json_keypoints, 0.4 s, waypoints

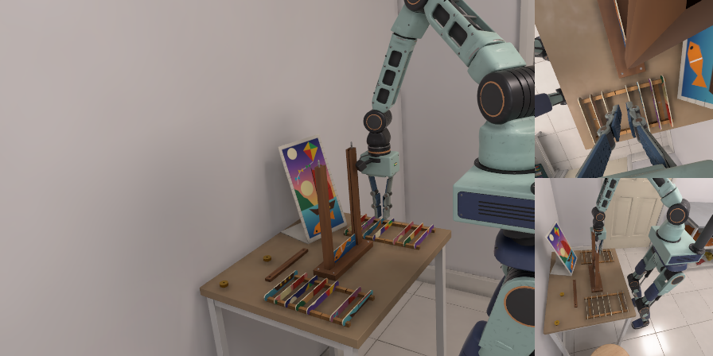R 421 -162 89, 0 1 -100, 100 1 0, 14. Base. Camera -227 1105 703, 61 -72 -32, -78 -61 -12
{"arm": {"points": [420.2, -162.9, 209.5, 403.7, -162.4, 89.4, 437.7, -162.1, 89.6]}, "base": [0.0, 0.0, 0.000]}

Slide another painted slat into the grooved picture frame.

{"arm": {"points": [468.3, -192.9, 173.8, 451.5, -192.3, 53.8, 485.5, -192.0, 53.8]}}
